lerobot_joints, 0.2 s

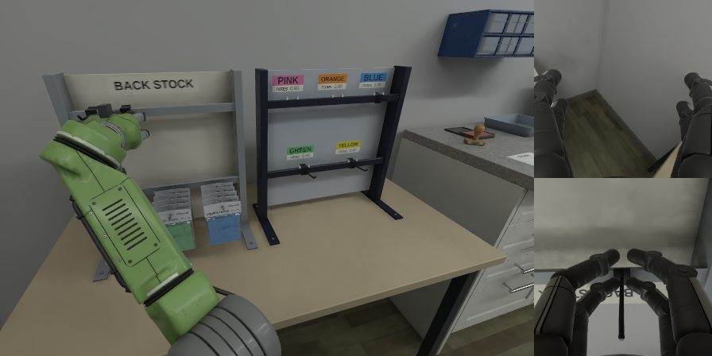R joints -47 61 40 31 -25 -66 -41, 709 259 353, 98 20 -9, -20 98 0, 7, tips 18 -11 147, 18 12 147, -18 11 147, -18 -12 147. L joints 58 23 74 93 122 146 -136, 325 587 371, 52 83 -20, 85 -48 21, 126, tips 18 74 147, 18 -74 147, -18 -74 147, -18 74 147. Torso joints 369. Base. Head -5 27. Camera 124 -5 506, 89 -8 -46, -9 -100 0
{"right_j1.pos": -46.6, "right_j2.pos": 60.6, "right_j3.pos": 40.1, "right_j4.pos": 31.2, "right_j5.pos": -25.2, "right_j6.pos": -66.4, "right_j7.pos": -40.8, "right_grip.pos": 6, "right_thumb_x.pos": 18.4, "right_thumb_y.pos": -10.5, "right_thumb_z.pos": 146.8, "right_index_x.pos": 18.4, "right_index_y.pos": 12.4, "right_index_z.pos": 146.8, "right_middle_x.pos": -18.4, "right_middle_y.pos": 10.9, "right_middle_z.pos": 147.1, "right_ring_x.pos": -18.4, "right_ring_y.pos": -11.8, "right_ring_z.pos": 147.1, "left_j1.pos": 57.8, "left_j2.pos": 23.3, "left_j3.pos": 73.6, "left_j4.pos": 93.2, "left_j5.pos": 121.5, "left_j6.pos": 145.6, "left_j7.pos": -136.0, "left_grip.pos": 100, "left_thumb_x.pos": 18.4, "left_thumb_y.pos": 74.0, "left_thumb_z.pos": 146.6, "left_index_x.pos": 18.4, "left_index_y.pos": -74.1, "left_index_z.pos": 146.5, "left_middle_x.pos": -18.4, "left_middle_y.pos": -74.1, "left_middle_z.pos": 146.5, "left_ring_x.pos": -18.4, "left_ring_y.pos": 74.1, "left_ring_z.pos": 146.5, "t1.pos": 369.2, "forward.pos": 0.0, "left.pos": 0.0, "turn_left.pos": 0.0, "pan.pos": -5.0, "tilt.pos": 27.1}

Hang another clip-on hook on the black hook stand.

{"right_j1.pos": -46.6, "right_j2.pos": 60.6, "right_j3.pos": 40.2, "right_j4.pos": 31.2, "right_j5.pos": -25.2, "right_j6.pos": -66.4, "right_j7.pos": -40.8, "right_grip.pos": 0, "right_thumb_x.pos": 18.4, "right_thumb_y.pos": -5.5, "right_thumb_z.pos": 146.8, "right_index_x.pos": 18.4, "right_index_y.pos": 7.4, "right_index_z.pos": 146.8, "right_middle_x.pos": -18.4, "right_middle_y.pos": 4.9, "right_middle_z.pos": 147.1, "right_ring_x.pos": -18.4, "right_ring_y.pos": -5.8, "right_ring_z.pos": 147.1, "left_j1.pos": 57.9, "left_j2.pos": 23.3, "left_j3.pos": 73.6, "left_j4.pos": 93.2, "left_j5.pos": 121.6, "left_j6.pos": 145.6, "left_j7.pos": -136.0, "left_grip.pos": 100, "left_thumb_x.pos": 18.4, "left_thumb_y.pos": 74.0, "left_thumb_z.pos": 146.6, "left_index_x.pos": 18.4, "left_index_y.pos": -74.1, "left_index_z.pos": 146.5, "left_middle_x.pos": -18.4, "left_middle_y.pos": -74.1, "left_middle_z.pos": 146.5, "left_ring_x.pos": -18.4, "left_ring_y.pos": 74.1, "left_ring_z.pos": 146.5, "t1.pos": 369.2, "forward.pos": 0.0, "left.pos": 0.0, "turn_left.pos": 0.0, "pan.pos": -5.1, "tilt.pos": 27.2}
